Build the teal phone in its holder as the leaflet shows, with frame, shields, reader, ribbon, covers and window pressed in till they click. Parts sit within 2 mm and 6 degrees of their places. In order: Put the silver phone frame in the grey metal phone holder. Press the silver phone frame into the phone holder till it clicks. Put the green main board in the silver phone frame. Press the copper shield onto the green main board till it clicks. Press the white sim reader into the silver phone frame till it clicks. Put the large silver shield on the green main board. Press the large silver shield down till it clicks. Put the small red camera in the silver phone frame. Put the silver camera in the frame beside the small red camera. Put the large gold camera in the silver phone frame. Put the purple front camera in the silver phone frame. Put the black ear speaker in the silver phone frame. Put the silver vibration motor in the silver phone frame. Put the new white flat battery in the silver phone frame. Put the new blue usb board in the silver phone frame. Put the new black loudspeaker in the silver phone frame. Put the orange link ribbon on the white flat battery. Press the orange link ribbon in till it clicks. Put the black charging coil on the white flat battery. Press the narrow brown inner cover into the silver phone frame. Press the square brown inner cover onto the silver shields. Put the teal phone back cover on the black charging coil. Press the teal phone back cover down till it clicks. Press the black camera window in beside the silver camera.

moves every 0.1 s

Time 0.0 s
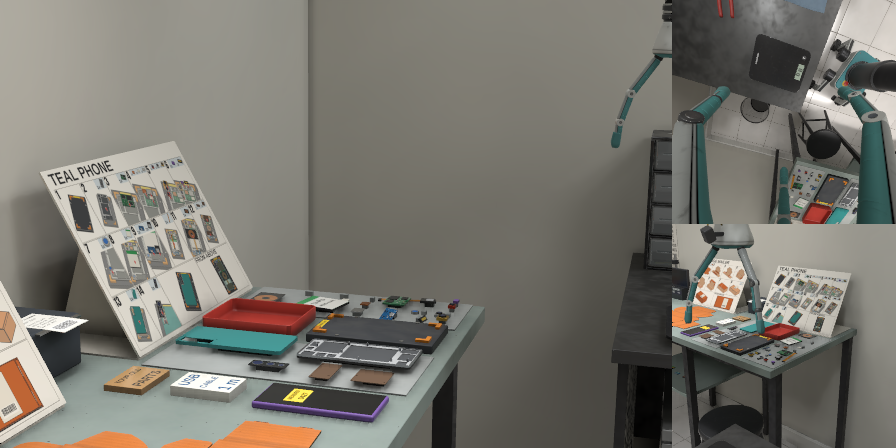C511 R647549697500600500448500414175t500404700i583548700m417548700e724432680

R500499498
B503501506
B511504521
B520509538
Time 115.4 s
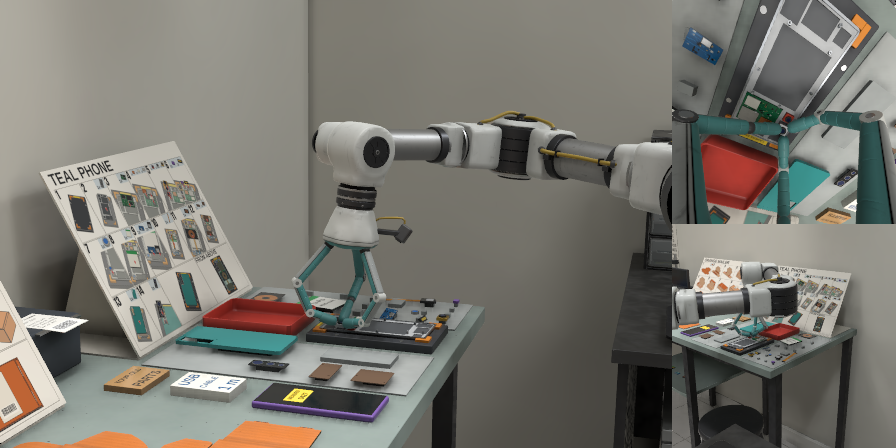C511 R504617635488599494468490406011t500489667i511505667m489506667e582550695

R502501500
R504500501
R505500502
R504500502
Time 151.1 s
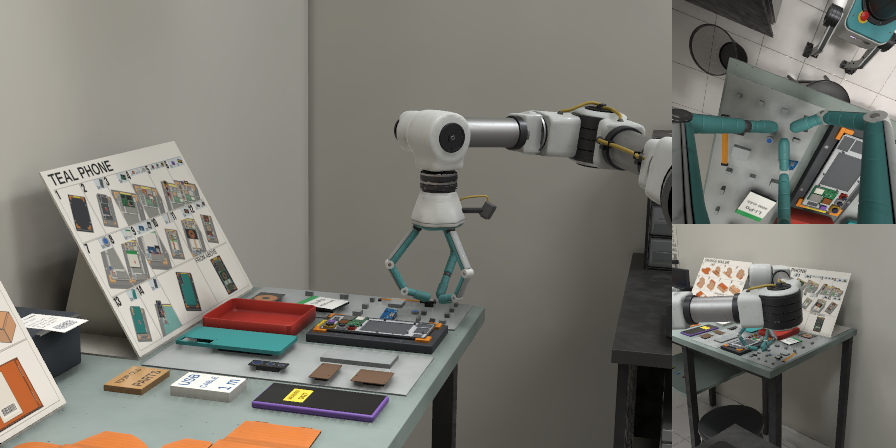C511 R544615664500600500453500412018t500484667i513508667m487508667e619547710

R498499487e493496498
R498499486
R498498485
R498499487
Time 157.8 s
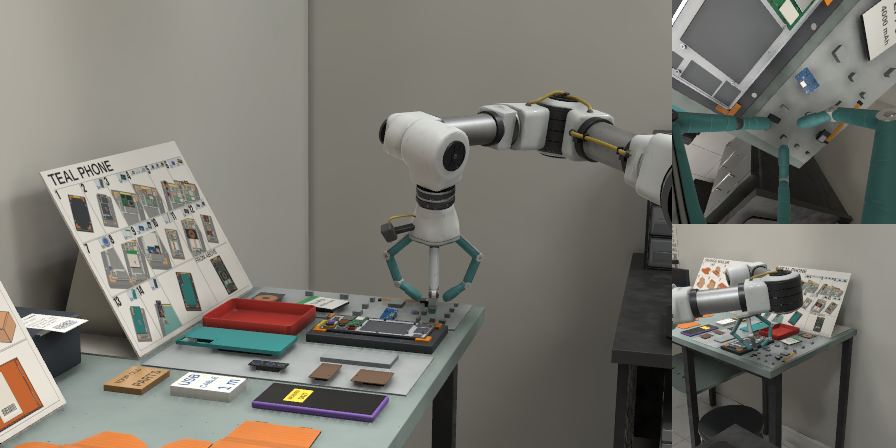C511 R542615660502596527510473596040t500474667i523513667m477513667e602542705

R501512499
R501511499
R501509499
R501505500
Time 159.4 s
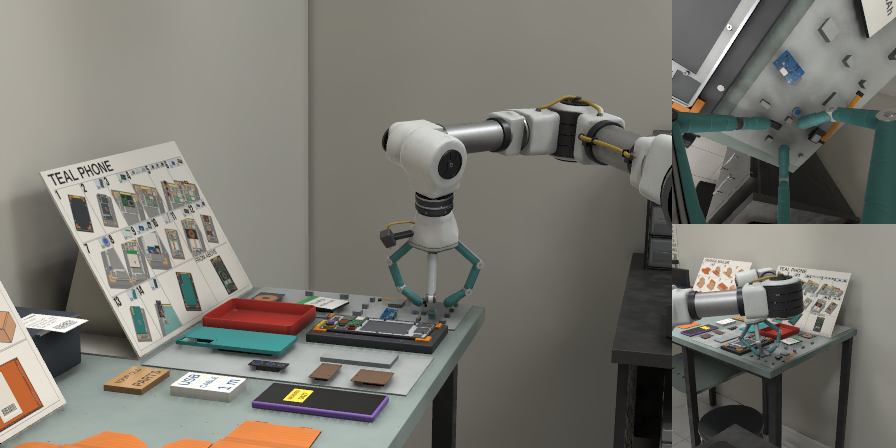C511 R543619668503597526513474596040t500474667i523513667m477513667e608544707

R501491497
hold
hold
hold
hold
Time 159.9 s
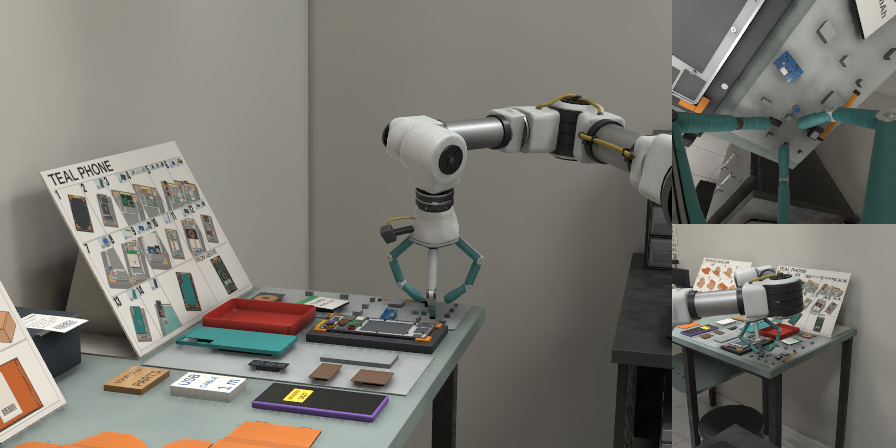C511 R543618668503597526513474596040t500474667i523513667m477513667e608543707

R501495499
R501492499
R500490499500502500500
R500489499500506501500t500503500i498499500m502499500
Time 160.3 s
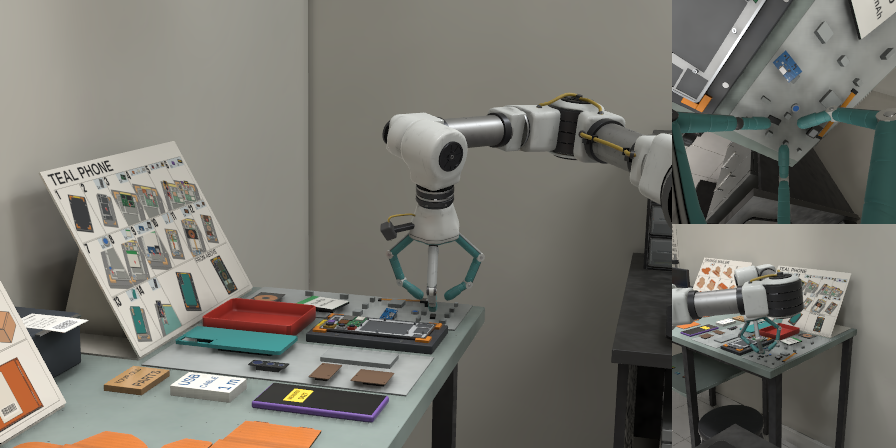C511 R543616668503597526514474596040t500474667i523513667m477513667e608543707

R500492498499513503500t500508500i493496500m507496500
R501494498499520505500t500501500i499499500m501499500
R501497498498528508500t500503498i495498498m504498498
R501498498498535509500t500504500i497499500m503499500
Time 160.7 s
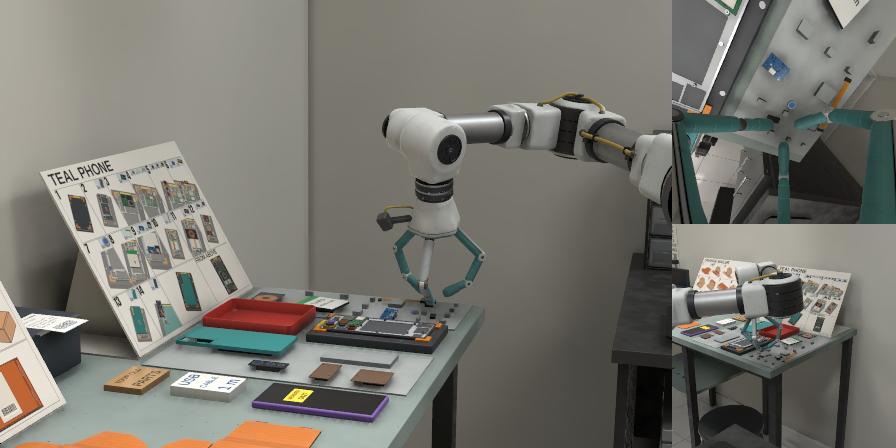C511 R543614668504597524533476591032t500478667i519511667m481511667e609543707

R501498498498543510500t500504500i496498500
R500498498497549511500t500504501i497498501m503498501e509502504
R500498498497554512500t500501500i499499500m500499500
R501498498496558512500t500503498i497498498m503498498
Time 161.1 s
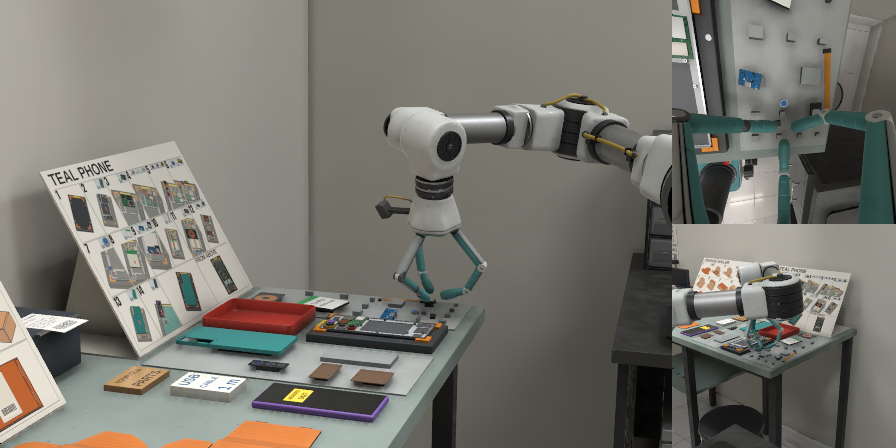C511 R543614667503598520576485563021t500483667i515509667m485509667e611543708

R500498498496562512500t500501500i499500500m501500500
R500498498496565511500t500502499i497498499m504498499e509502503
R501498498496567510500t500500502i500500502m500500502
R501498497496567509500t500501500i498499500m502499500
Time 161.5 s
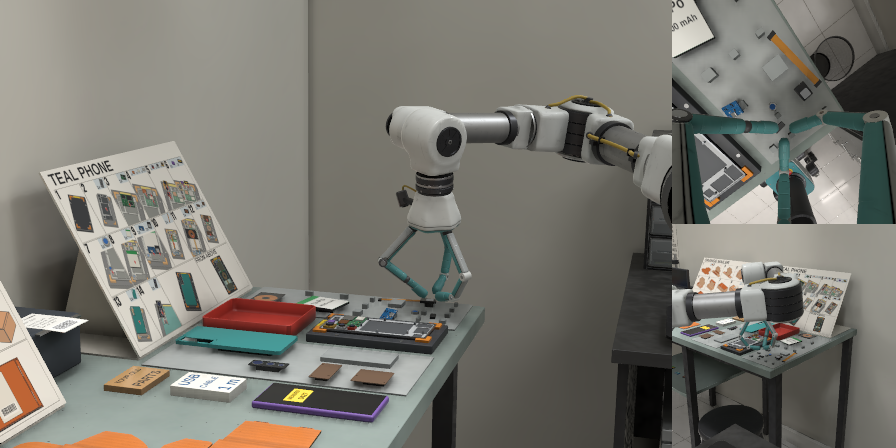C511 R543614667502599514600498498016t500485666i512507666m487507666e613544709

R501498497496567508500t500499501i501501501m499500501
R500498497495566507500
R500498498495564506500e510502503
R500498498496561505500
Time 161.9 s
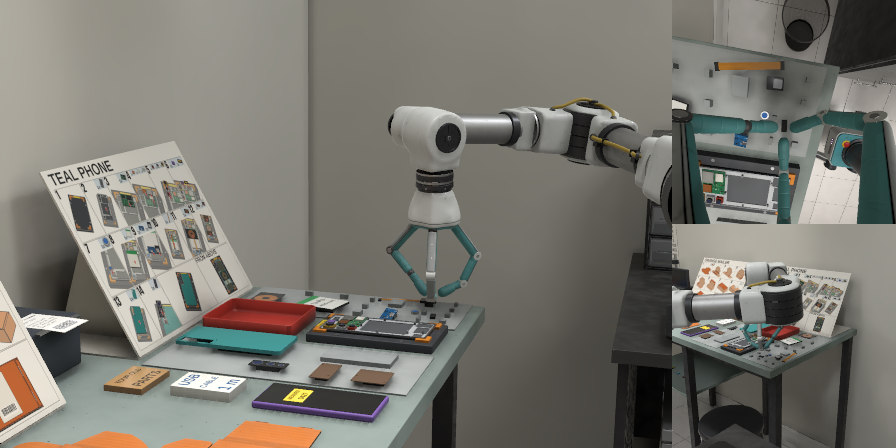C511 R543614666502600508578504437018t500484667i513508667m487507667e616545710

R501498498496557504500
R501498498496552503500
R501499498497546502500
R500498498497540501500
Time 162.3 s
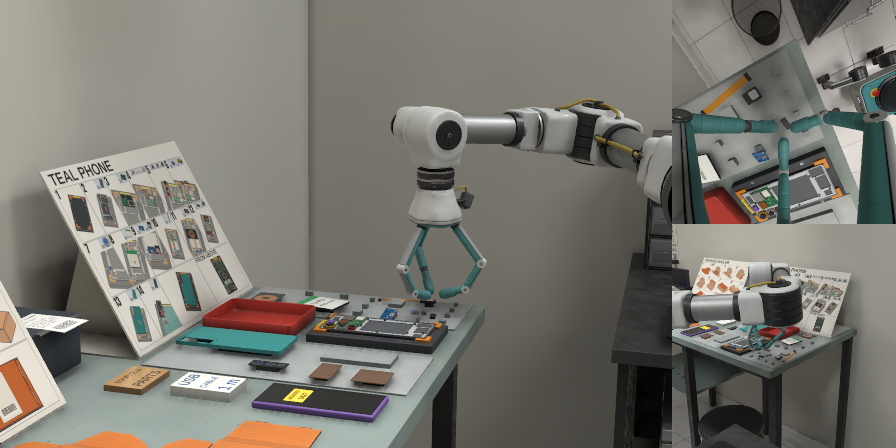C511 R543614665501600503519503402018t500484667i513508667m487507667e618546710

R500499498498531501500
R500500498498524501500
R501502499499515500500
R501502499
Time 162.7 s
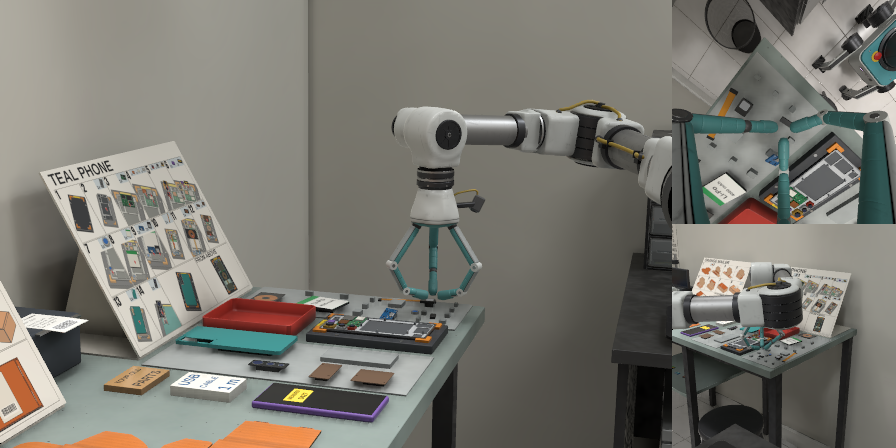C511 R543614665500600500489500401018t500484667i513508667m487507667e619547710

R501502499500503500500
hold
R501501498
hold
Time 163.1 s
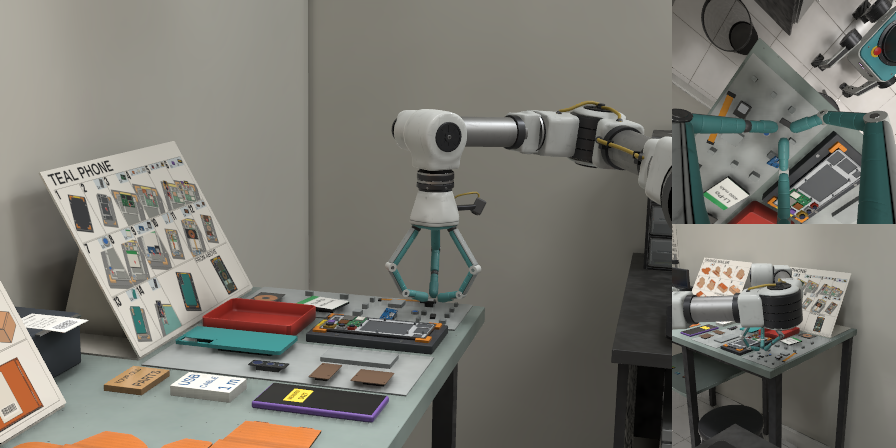C511 R543615665500600500486500401018t500484667i513508667m487507667e619547710

hold
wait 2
R501499499500501500500
R501501499500503500500
R501505499500504500500e503499501
